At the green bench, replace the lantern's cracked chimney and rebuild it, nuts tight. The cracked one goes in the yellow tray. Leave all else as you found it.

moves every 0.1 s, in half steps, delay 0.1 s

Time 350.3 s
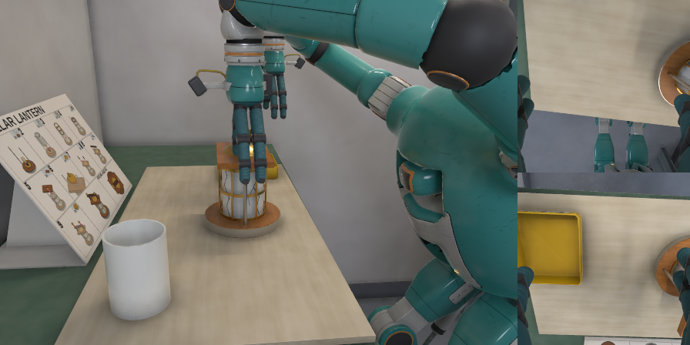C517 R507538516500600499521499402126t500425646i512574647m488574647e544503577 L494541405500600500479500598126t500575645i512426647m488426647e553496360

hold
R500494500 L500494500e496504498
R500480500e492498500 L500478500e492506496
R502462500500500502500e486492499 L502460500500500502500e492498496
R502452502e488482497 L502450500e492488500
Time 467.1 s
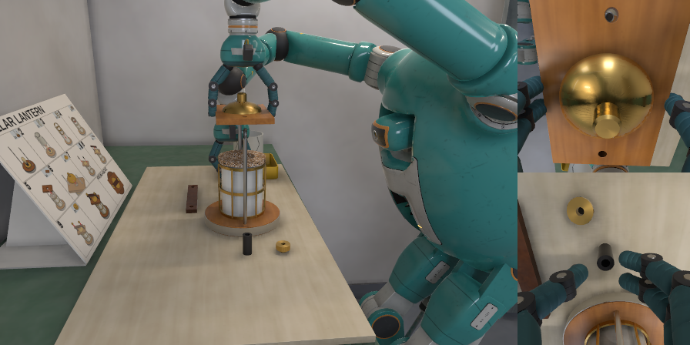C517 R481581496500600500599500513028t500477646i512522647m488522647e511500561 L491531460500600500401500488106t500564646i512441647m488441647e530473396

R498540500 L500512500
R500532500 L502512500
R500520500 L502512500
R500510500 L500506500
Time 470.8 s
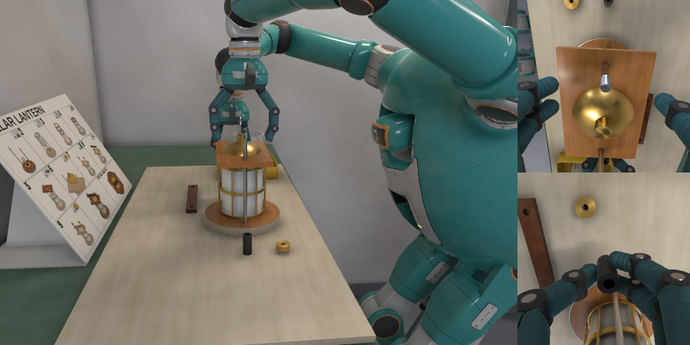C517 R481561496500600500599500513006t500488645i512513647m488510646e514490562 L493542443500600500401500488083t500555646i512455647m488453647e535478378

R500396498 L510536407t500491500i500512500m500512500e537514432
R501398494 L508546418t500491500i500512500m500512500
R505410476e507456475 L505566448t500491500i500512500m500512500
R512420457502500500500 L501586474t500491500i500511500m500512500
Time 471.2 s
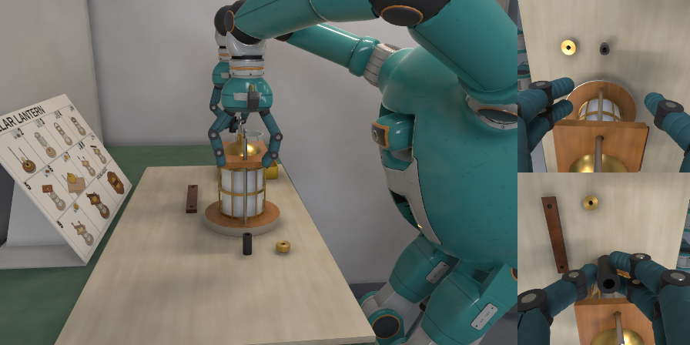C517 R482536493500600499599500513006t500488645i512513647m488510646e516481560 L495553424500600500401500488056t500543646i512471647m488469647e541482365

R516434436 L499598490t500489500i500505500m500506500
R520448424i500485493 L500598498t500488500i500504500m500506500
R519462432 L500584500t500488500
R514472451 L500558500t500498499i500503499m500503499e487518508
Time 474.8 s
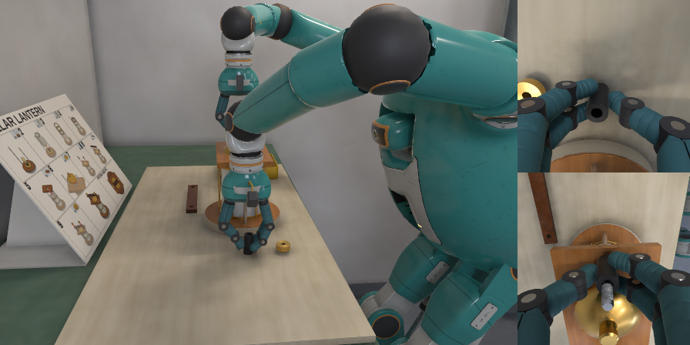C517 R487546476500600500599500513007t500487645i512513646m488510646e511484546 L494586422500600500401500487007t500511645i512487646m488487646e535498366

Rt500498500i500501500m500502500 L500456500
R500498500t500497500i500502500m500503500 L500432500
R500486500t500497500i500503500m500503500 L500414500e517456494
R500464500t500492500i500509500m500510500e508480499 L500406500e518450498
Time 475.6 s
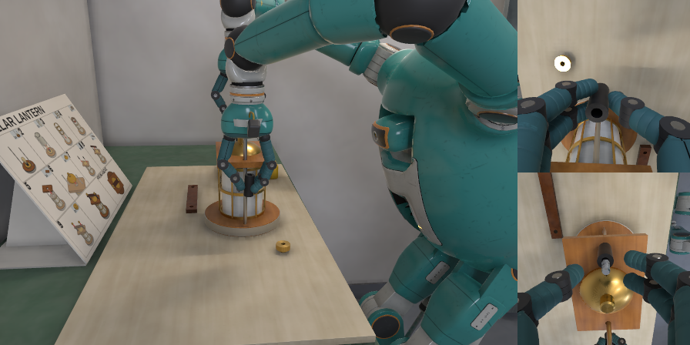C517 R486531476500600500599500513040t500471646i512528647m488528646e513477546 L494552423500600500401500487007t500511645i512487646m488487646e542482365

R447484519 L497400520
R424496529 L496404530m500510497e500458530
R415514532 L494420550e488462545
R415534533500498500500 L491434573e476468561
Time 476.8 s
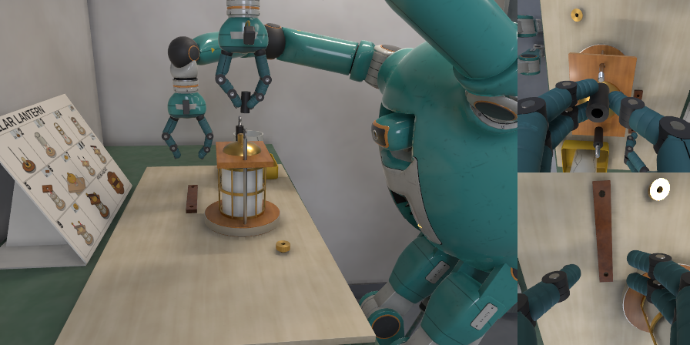C517 R456569488501600500599499514042t500470646i512529647m488529646e506499542 L492523443500600500401500487007t500511645i512487646m488488646e537469383

R502588500
R502568500
R500540500
R500516500
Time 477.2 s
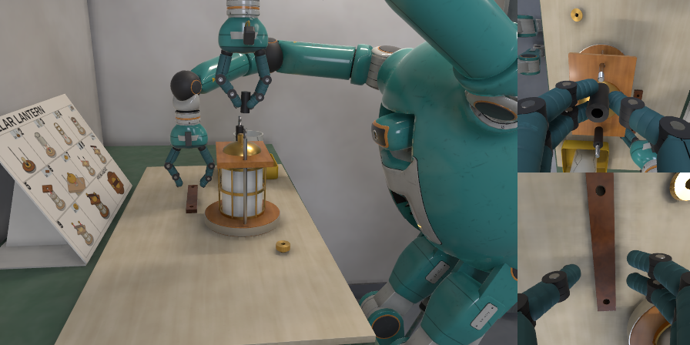C517 R456582488501600500599499514042t500470646i512529647m488529646e505507542 L492523443500600500401500487007t500511645i512487646m488488646e537469383

hold
R500500500
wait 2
R500522500 L500516500
R500542502 L500532500
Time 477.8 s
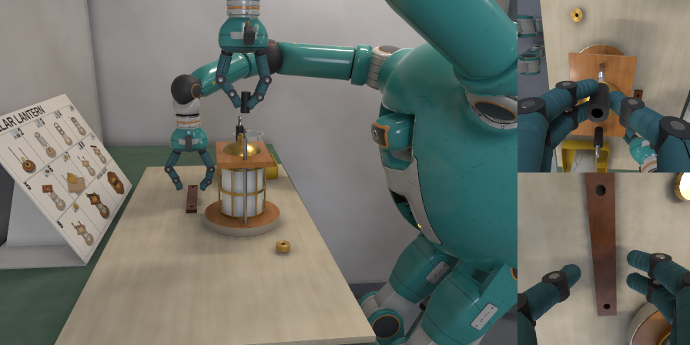C517 R456583488500600500599500514042t500470646i512529647m488529646e505508542 L492524443500600500401500487007t500511645i512487646m488488646e537470383

R500540502 L498536500
R500522500 L498528500
L500522500
L502516500
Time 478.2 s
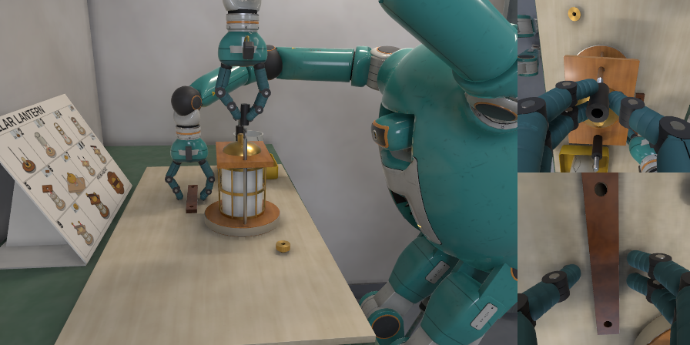C517 R456589488500600500599500514042t500470646i512529647m488529646e504511542 L492531443500600500401500487007t500511645i512487646m488488646e536472382

L500508500
hold
hold
Rt500504500i500496500m500496500 L500522500m500510495
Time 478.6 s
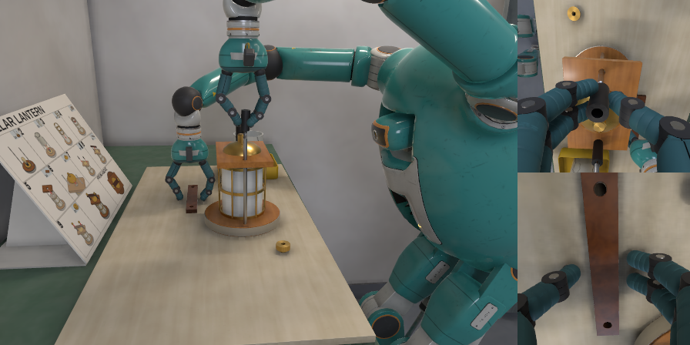C517 R456589488500600500599500514042t500470646i512529647m488529646e504511542 L492532443500600500401500487007t500511645i512487646m488488646e535473382

Rt500512500i500488500m500488500 L500546500
Ri500488500 L500562500
Rt500504499i500498500m500498500 L500562500t500489496i500510496m500508497
R502504500t500511496i500492498m500493498 L500546500
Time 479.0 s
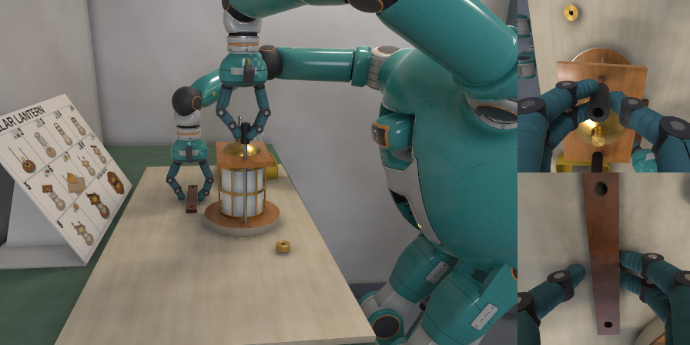C517 R456589488500600500599500514025t500477646i512519647m488519647e504511542 L492542443500600500401500487007t500512645i512487646m488488646e533478381

Rt500517494i500488496m500488496 L500524500
Rt500518494i500486496m500486496 L500510500
Ri500487495
hold
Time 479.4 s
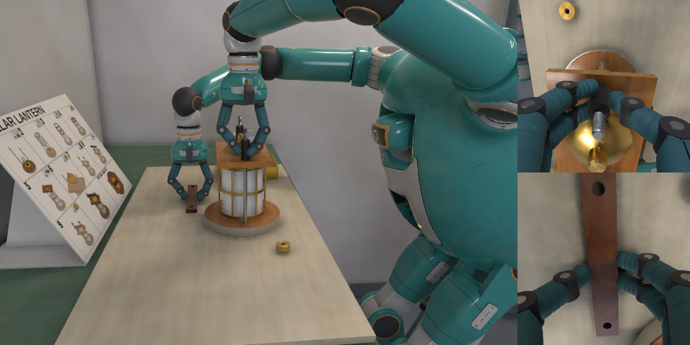C517 R456589488500600500599500514021t500481645i512518646m488519646e504511541 L492547443500600500401500487007t500512646i512487646m488488646e533479380

hold
R500488500 Lt500494498i500505498m500504498
R500472500e501478504 L500500500t500499500i500501500m500501500
R498442500e503462506 L500498500t500502500i500498500m500499500e502492502
R498420500e505456507 L500496500t500503500i500497500m500497500
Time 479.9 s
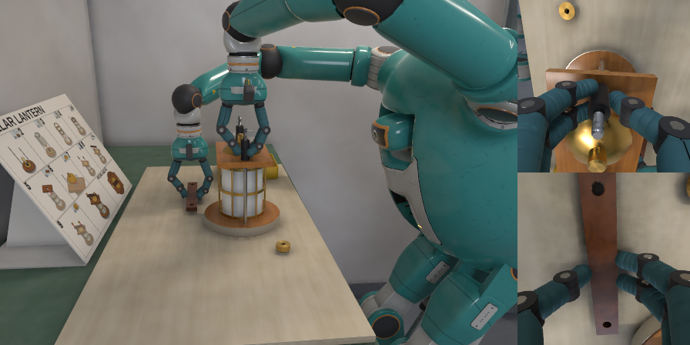C517 R456585488500600500599500514021t500481645i512518646m488518646e505507542 L492547443500600500401500487009t500513646i512486647m488487646e533479380

R498404500e507450505 L500480500t500504500i500496500m500496500
R500402500 L500464500t500509500i500492500m500491500
R500398500 L500442500t500513499i500488500m500488500
R502402500 L502434498i500491500
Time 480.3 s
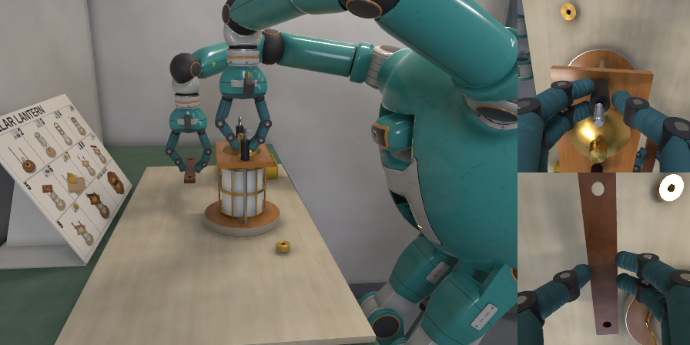C517 R456564488500600500599500514021t500481645i512518646m488518646e506496543 L492541443500600500401500487022t500520646i512480647m488481646e534475381

R511408489 L516440486
R523416479 L534456470
R534422470 L550488452
R543424463 L559518445
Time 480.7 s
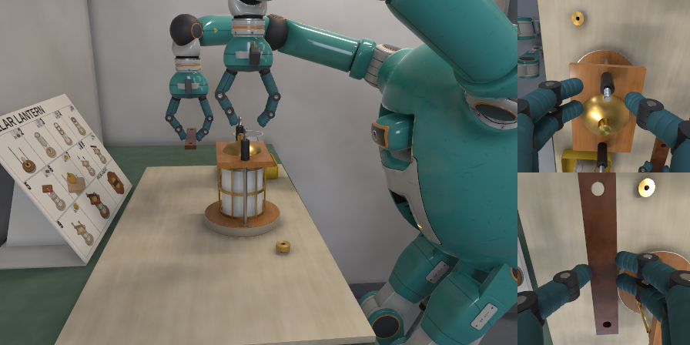C517 R461543484500600500599500514020t500481645i512518646m488518646e508487542 L498530437500600500401500487038t500528645i512473647m488473646e540472374

R552436456 L555554451
R559448449500502500500 L546580459e524524453
R564462444 L537594466e517528460
R568474442 L532598472e508534469
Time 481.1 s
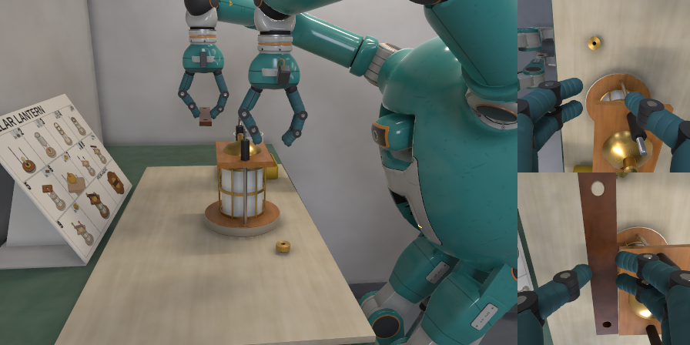C517 R471532475500600500599500513020t500481645i512518646m488518646e510480538 L508543429500600500401500487038t500528645i512473647m488473646e546477363

R570486440e508476473 L521602480e496536481
R570496442 L511606491
R556500453500502500500 L502606498
R541502467 L500606500
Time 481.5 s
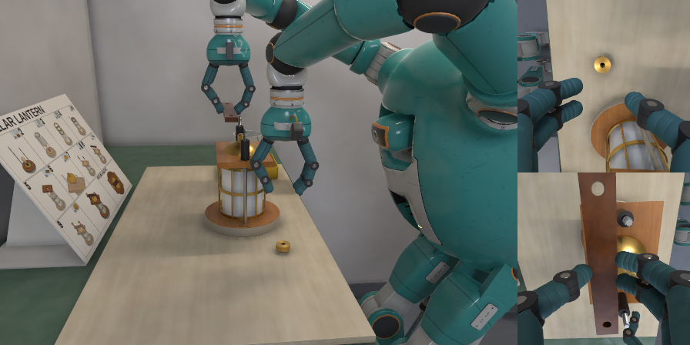C517 R487529461500600500599500513020t500481645i512518646m488518646e512476532 L512568425500600500401500487038t500528645i512473647m488473646e543486361

R520500482 L500590500
R507500493 L500566500
L500534500
L500510500
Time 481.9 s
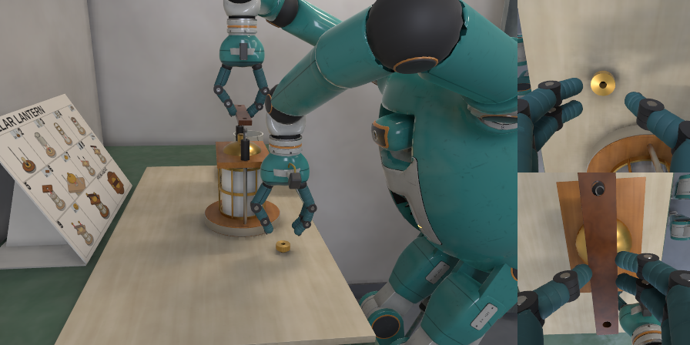C517 R490529459500600500599500512020t500481645i512518646m488518646e512476530 L512583425500600500401501487038t500528645i512473647m488473646e539493362

L500500500
hold
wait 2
R500504500 L500518500
R502508500 L500534500
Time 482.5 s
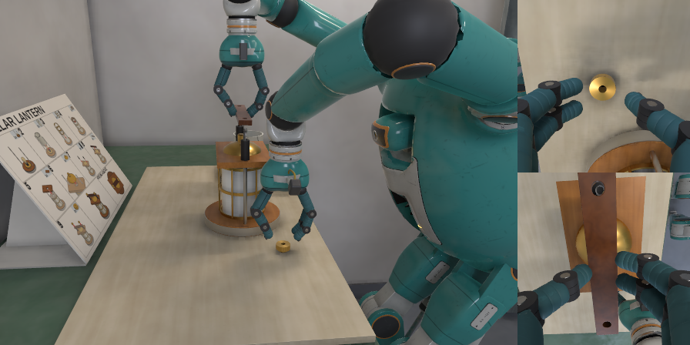C517 R490529459500600500599500512020t500481645i512518646m488518646e512476530 L512583425500600500401500487038t500528645i512473647m488473646e539494362

R502512500 L500534500e491512505
R500514500 L500520500
R500514500 L500508500
R502512500
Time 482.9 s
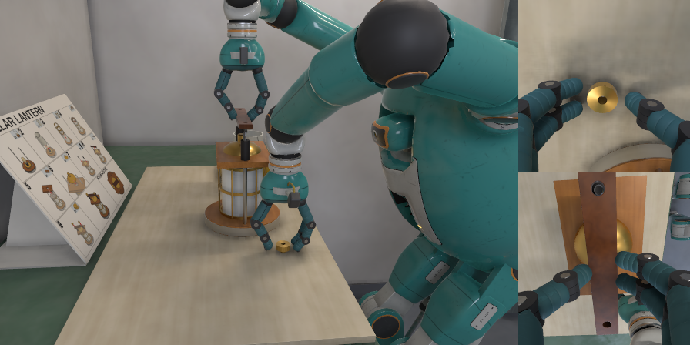C517 R490532459500600500599500512020t500481645i512518646m488518646e511477531 L512589425500600500401500487038t500528645i512473647m488473646e537496363

R502508500
hold
hold
hold
R500512500 Lt500493500i500509500m500508500
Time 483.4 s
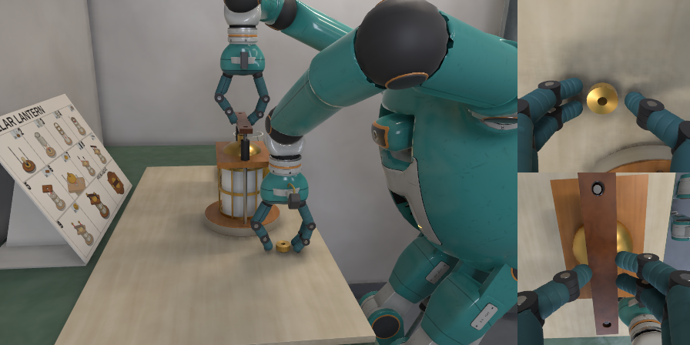C517 R490533459500600500599500512020t500481645i512518646m488518646e511478531 L512589425500600500401500487038t500528645i512473647m488473646e537496363

R500526500 Lt500489500i500511500m500511500
R500526500i500488496m500487495 Lt500495501i500504500m500504501
R500516500500498500500 Lt500495499i500504499m500503499
R500508500 Lt500491496i500508497m500507497
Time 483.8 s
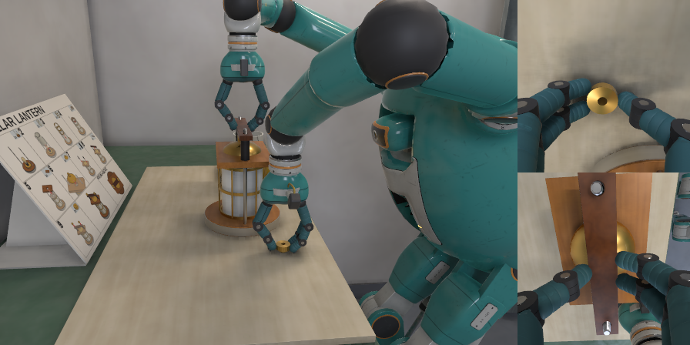C517 R490538459500600500599500512020t500481645i512518646m488518646e510480531 L512589425500600500401500487023t500521646i512480647m488480647e537496363

Lt500491497m500507498
Lt500494498i500506498m500505499
Lt500493498i500507498m500506499
Lt500491497i500508498m500507498
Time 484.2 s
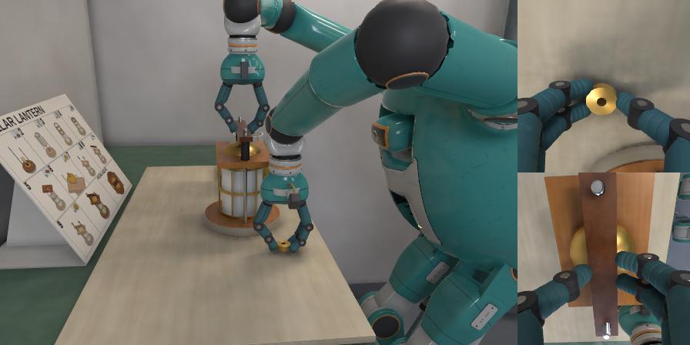C517 R490538459500600500599500513020t500481645i512518646m488518646e510480531 L512589425500600500401500487020t500519645i512482646m488482646e537496363

Lt500490497
Lt500489496i500509497m500508497
Lt500489496i500510497m500509497
Rt500512496i500491498m500490497 Lt500488496
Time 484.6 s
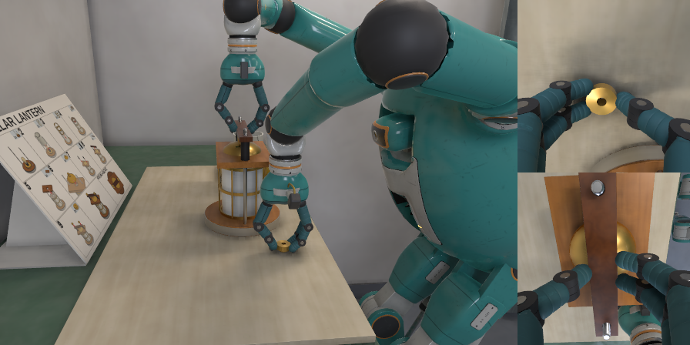C517 R490538459500600500599500513020t500481645i512518646m488518646e510480531 L512589425500600500401500487019t500519645i512483646m488482646e537496363

Rt500504499i500497499m500497499 L500490500m500510497
R500500500t500499500i500501500m500501500 L500474498
Rt500498500i500502500m500502500 L501444494500494500500t500487495i500511496
R500498500t500497500i500503500m500503500 L502418488500488500500
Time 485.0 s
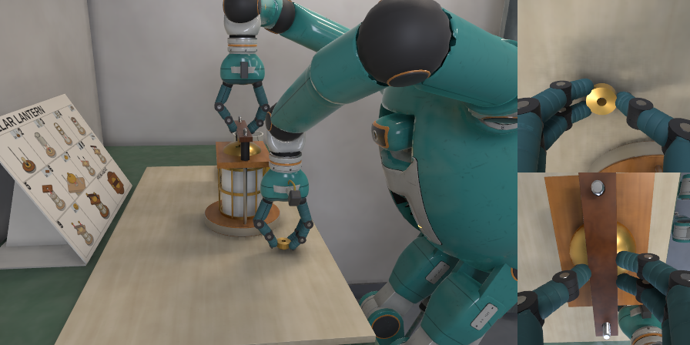C517 R490538459500600500599500513023t500479645i512520646m488519646e510480531 L512585425500600500401500487019t500518645i512483646m488482646e539493362

R500478500t500496500i500504500m500504500 L500400484500484500500e539448481
R500456502t500494500i500506500m500506500 L500392484500484500500t500485494i500512496m500511496e540448483
R494444517t500496500 L495390489498484500500m500512496e533450492
R487446537 L488390496498482498500e524454501
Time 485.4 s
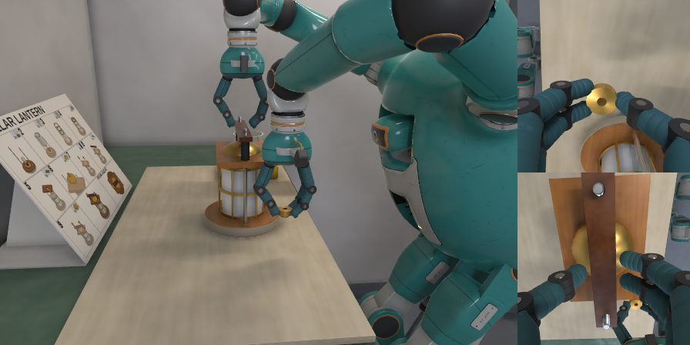C517 R490530460500600500599500513035t500473645i512525646m488525646e512476532 L512560421499600500404499474018t500518645i512483646m488482646e548482358

R478472562t500499500m500502500 L483394506500480498500e515458512
R471498583i500501500 L480396516500476498500
R468512593 L467406536500456500500
R467518597 L453420554500434500500
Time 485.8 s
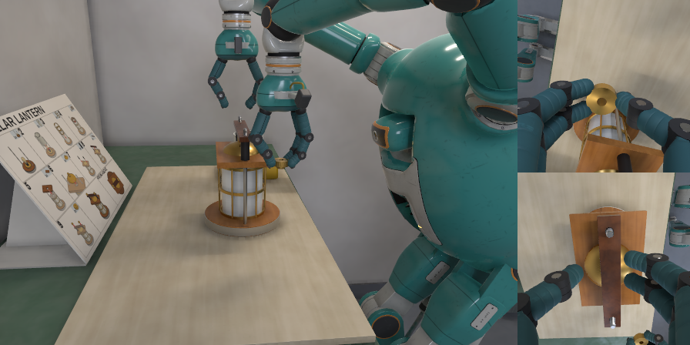C517 R485527474500600500599500513037t500472645i512527646m488527646e513477545 L508541424500600500409500458018t500518645i512483646m488482646e549474363

R467528597e513516572 L443434567500420500500
R468540591e514520566 L442446571500416500500
R474558575e511526556 L452458562500426500500
R480578562 L464470548500442500500
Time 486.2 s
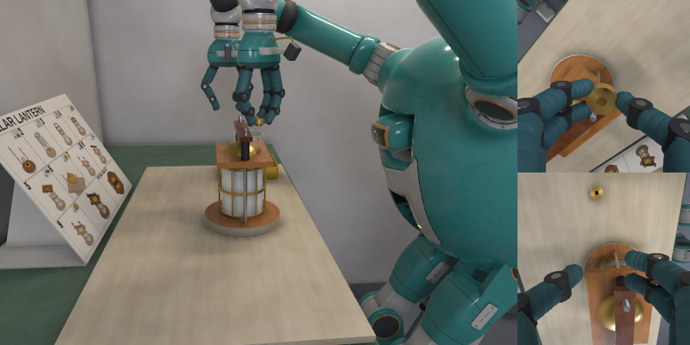C517 R478536496500600500599500513038t500472645i512527646m488527646e516482560 L495526440500600500453500412018t500518645i512483646m488482646e541466379

R486590543 L479484524500468500500
R490596527 L493494507500490500500
R493604519500500500500
R494602517
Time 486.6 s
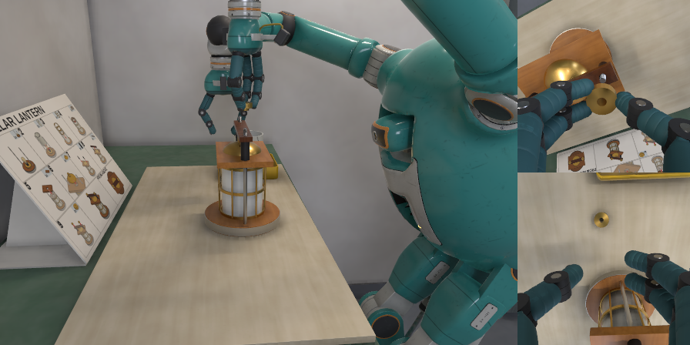C517 R475555503500600500599500513038t500472645i512527646m488527646e515491566 L493524443500600500466500406018t500518645i512483646m488482646e539465384

R493604519e493540507
R494600517e493540505
R496582516e494532501
R498562512
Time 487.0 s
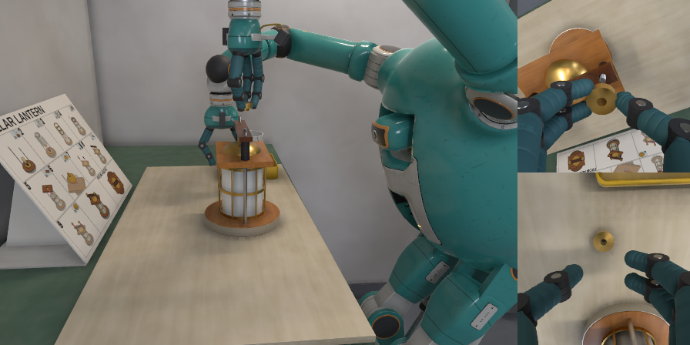C517 R474578507500600500599500513038t500472645i512527646m488527646e514499567 L493524443500600500466500406018t500518645i512483646m488482646e540465384

R497530506
hold
R500500500
hold
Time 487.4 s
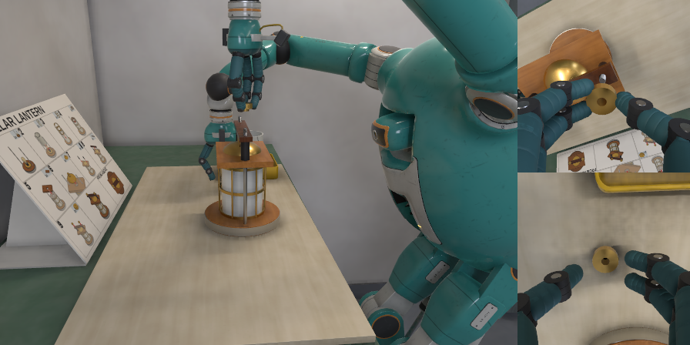C517 R474582508500600500599500513038t500472645i512527646m488527646e514501567 L493524443500600500466500406018t500518645i512483646m488482646e540465384

R500504500 L500502500
R500518500 L500518500
R500532500 L500534500
R500530500 L500538500
R500520500 L500532500
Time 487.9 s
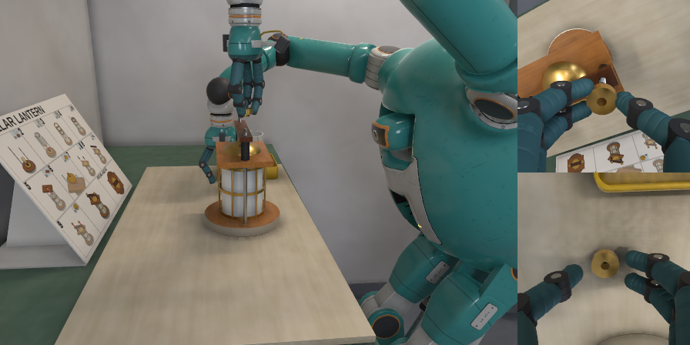C517 R473587508500600500599500513038t500472645i512527646m488527646e513504566 L493530443500600500466500406018t500518645i512483646m488482646e538467383

L500524500
R502502500 L500516500
L502508500
R500500500 L500504500
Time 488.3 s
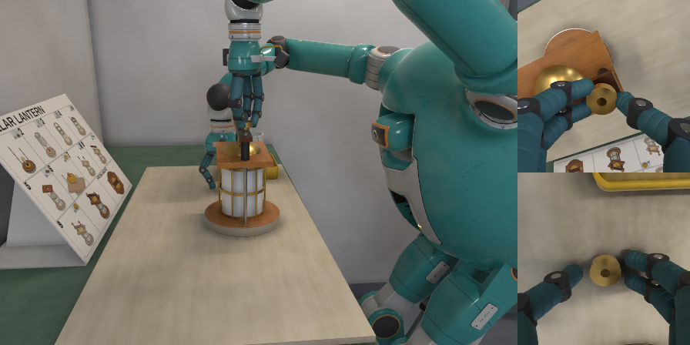C517 R474589508500600500599500513038t500472645i512527646m488527646e513504566 L493533443500600500466500406018t500518645i512483646m488482646e538468383

hold
L500500500
Rt500504500i500496500m500496500
Rt500511500i500489500m500489500
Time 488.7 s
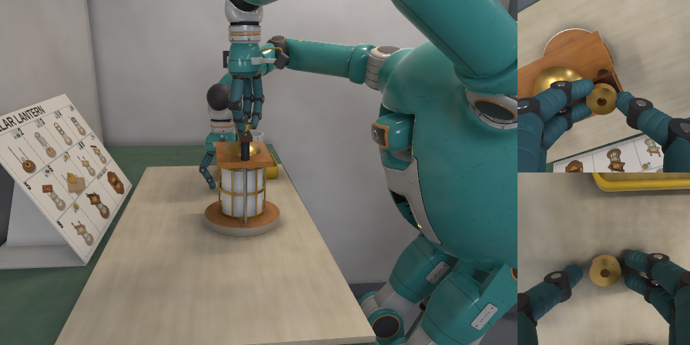C517 R474589508500600500599500513034t500474645i512525646m488525646e513504566 L493534443500600500466500406018t500518645i512483646m488482646e538469383

Rt500504499i500497499m500497499
Rt500502500i500498500m500498500
Rt500504500i500495500m500496500
Rt500504501i500496501m500497501
